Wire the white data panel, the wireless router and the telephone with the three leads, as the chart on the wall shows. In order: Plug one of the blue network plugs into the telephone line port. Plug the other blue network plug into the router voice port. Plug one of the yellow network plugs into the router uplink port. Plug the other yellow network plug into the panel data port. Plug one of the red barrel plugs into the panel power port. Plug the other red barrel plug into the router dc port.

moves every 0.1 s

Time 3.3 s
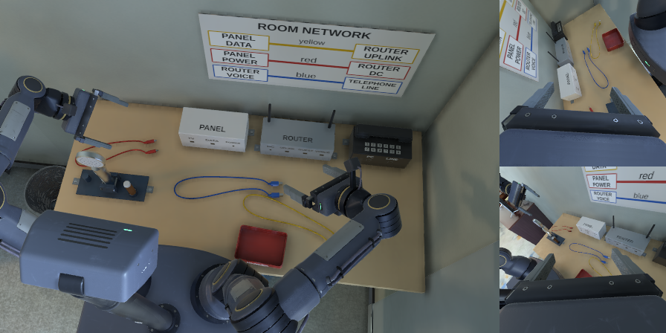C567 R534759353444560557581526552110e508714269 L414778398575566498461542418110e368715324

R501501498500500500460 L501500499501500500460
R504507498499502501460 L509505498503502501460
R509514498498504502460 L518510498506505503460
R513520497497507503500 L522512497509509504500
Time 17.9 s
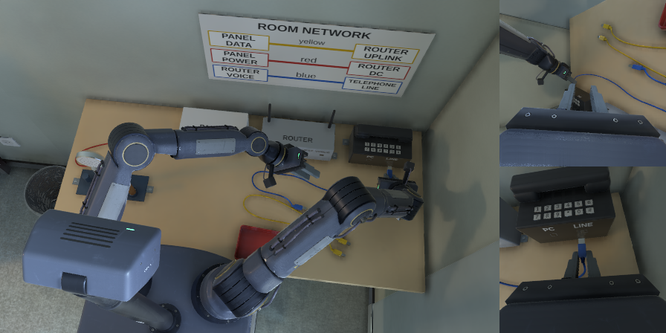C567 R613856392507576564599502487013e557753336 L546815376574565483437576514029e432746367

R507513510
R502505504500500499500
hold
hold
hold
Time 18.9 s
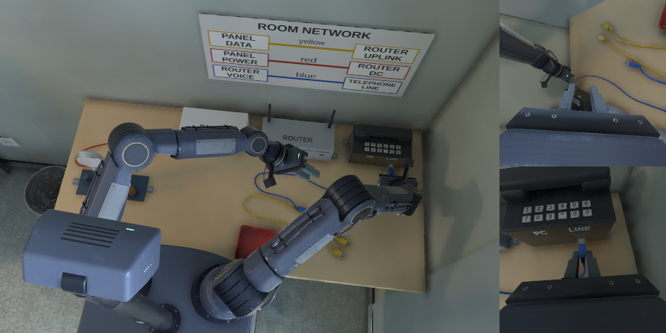C567 R614858395507577564599500488013e558757338 L546815376574565483437576514029e432747367

R499499504
R500499504
R500498504
R499498504
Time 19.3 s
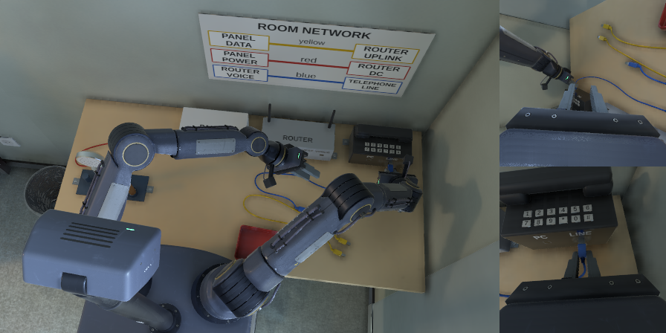C567 R614859397507577563599500488014e557758340 L546815376574565483437576514029e432747367

R500499504
R500498505
R500498506
R500498507
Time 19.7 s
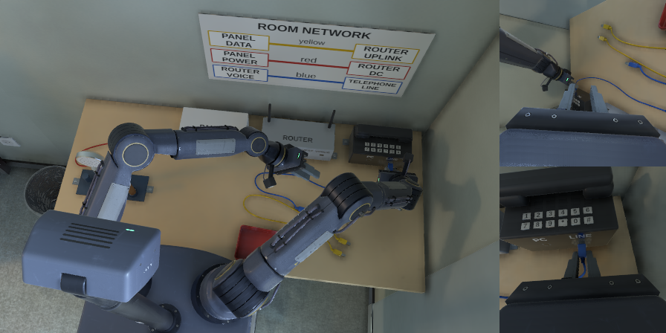C567 R615859398507577563599500488013e557759341 L546815375574565483437576514029e432747367

R500498507
R500498508
R500498510
hold
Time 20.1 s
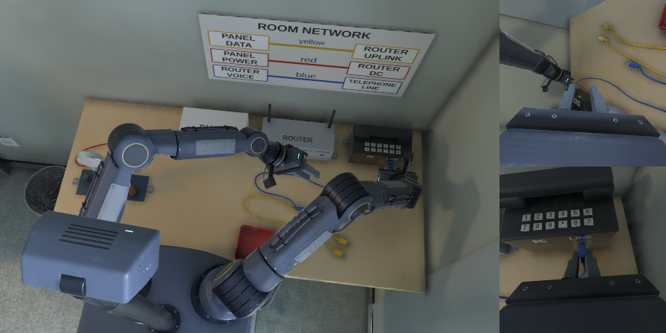C567 R615859399507578563599500488013e557760341 L546815375574565483437576514029e432747367

hold
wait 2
R499498503
R500499501500500500515
R500499500
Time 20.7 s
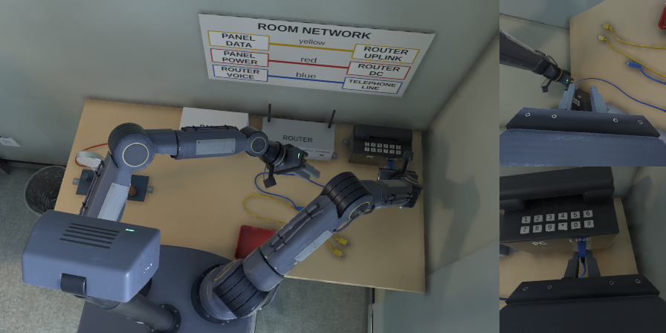C567 R615859400507578563599500489013e557760342 L546815376574565483437576514029e432747367

hold
R499499500
R498496498 L497498499
R498486494 L487498502499497500500
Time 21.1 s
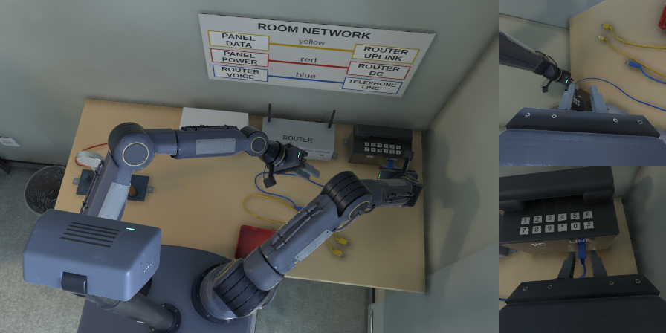C567 R615858400507578563599500489028e557760342 L546815376574565483437576514029e432746367

R495476489e492482496 L476497507498493500500
R483472485498496499500 L467496511496489499500
R470473483497491499500 L462496513494486499500
R463479486496486499500 L457496515493485499500
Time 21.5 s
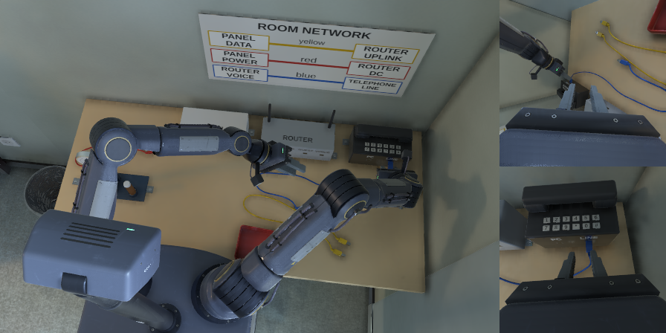C567 R609849395504579561600499494028e552749339 L534814380577563490437577500029e421741368

R460484490495483499500 L452495517493484499500
R456487493495481499500 L449495517493485498500
R453488494495481499500 L450495516494486498500
R450489495496482499500 L450495516494487498500
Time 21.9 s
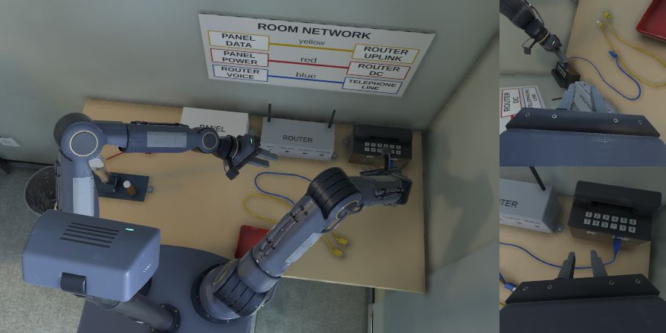C567 R591843392491583555598498519028e545740336 L514812387579561501441578479029e403735368

R448490496497482499500 L451495516494487498500
R446490496497481500500 L450495517494488498500
R445490497497481501500 L451495517494488497500
R444491498498482501500 L450495517494487496500
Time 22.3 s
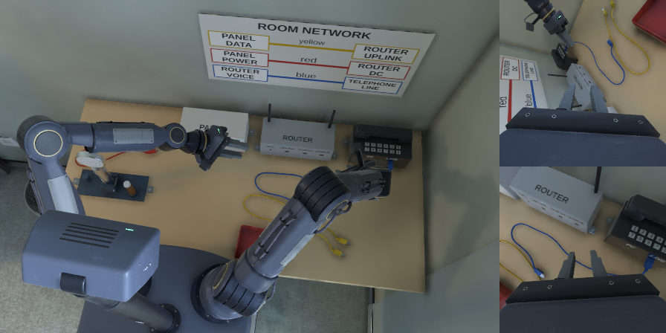C567 R569839391478585548590499544028e538732333 L494810394580559511449577462029e384733366

R444492498499482501500 L450495516493486496500
R443492499499482501500 L450495516493486496500
R443492499499482501500e484490500 L452495516493486495500
R443493500500481502500e485491501 L456496515493487494500
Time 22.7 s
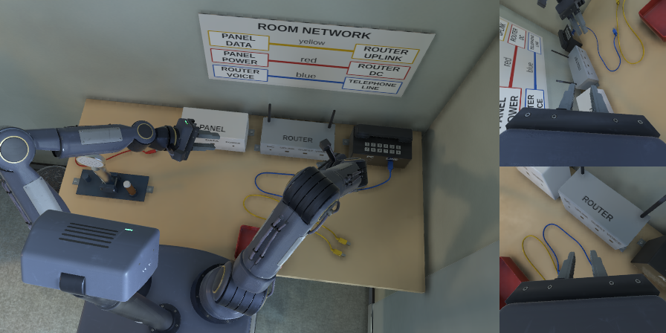C567 R547836390466585539576500565028e531726331 L474808401581555521463575446029e366734360

R444493499501481503500 L462496513494488495500
R448494499501481503500 L471497510496492497500
R450494499502481503500 L478497506498495498500
R453495500502482503500 L488498503499498499500
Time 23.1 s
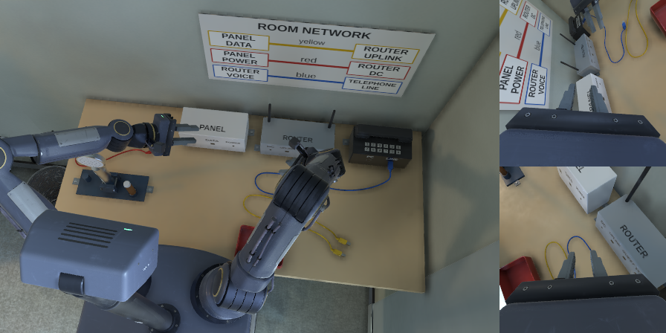C567 R524834390453583529555501584028e527724331 L461807406580553528474573437029e356736355

R456495499502482504500 L495499501
R462495499502483504500
R465495499503485504500
R470496499502490503500
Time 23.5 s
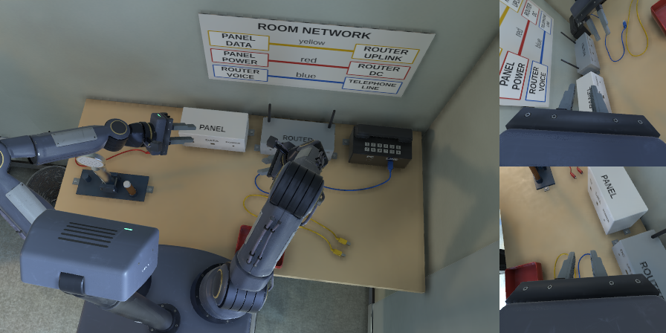C567 R508832391443580520533500594028e525724333 L459807407580553528475573436029e355736355

R476496499501495502500
R486497499
hold
R499500499500500500500
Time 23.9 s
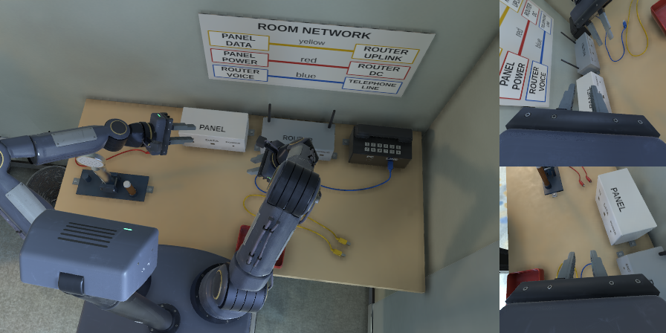C567 R501831390441579518529500596028e523723333 L459807407580553528475573436029e355736355

hold
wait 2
R501499499 L500500499
L501500498
hold
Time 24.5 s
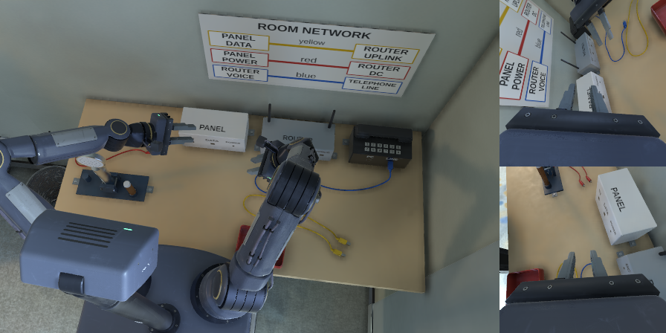C567 R501831391441579517529500596028e523724333 L460807407580553528475573436029e355736355

hold
hold
B499497500
B496488500
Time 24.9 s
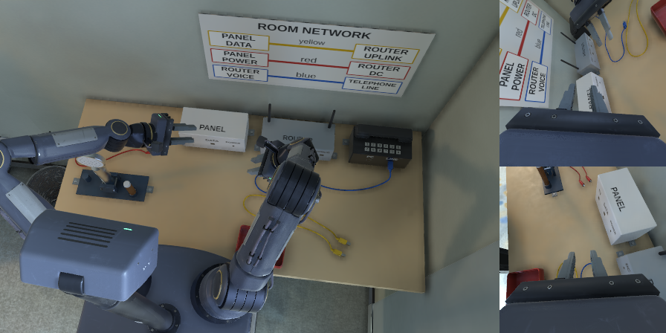C567 R502831390441579517529500596028e524724333 L460807406580552528475573436029e355736355

B492476500
B487463500
L503499498 B484452500
B481444500
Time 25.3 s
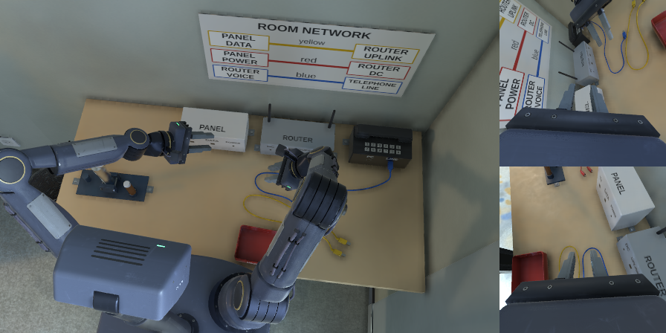C567 R517831383441579517529500596028e537724326 L476807398580552528475573436029e369736348

B479440500
B479440500
B479439500
B481445500
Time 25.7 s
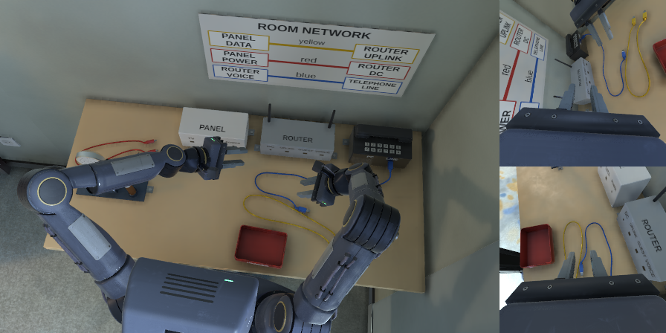C567 R541831371441579517529500596028e560724315 L500807387580553528475573436029e392736337

B484453500
B488465500
B492476500
R498499500
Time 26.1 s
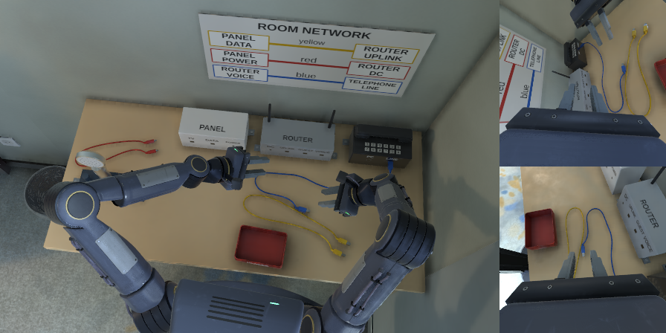C567 R554831365441579517529500596028e575724308 L512807381580553529475573436029e407736329

hold
hold
hold
hold
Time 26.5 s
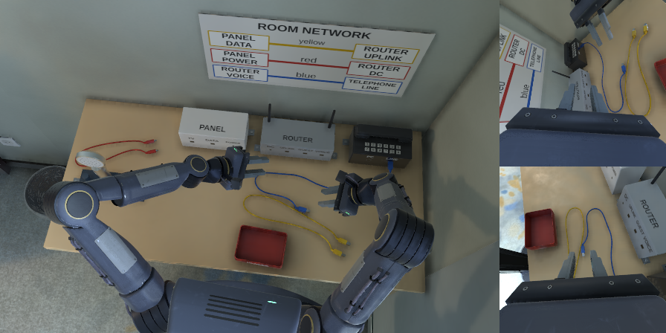C567 R554831365441579517529500596028e576724307 L512807381580553528475573436029e407736329

hold
hold
hold
R500510498
R501521497
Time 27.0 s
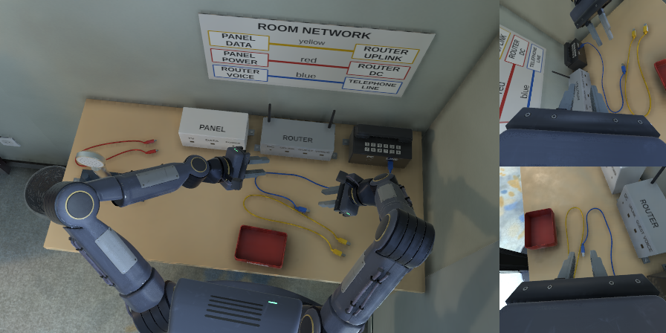C567 R554833365441579517529500596028e576724308 L512807381580553528475573436029e407736329

R501531497
R500536498
R498536498
R496534499
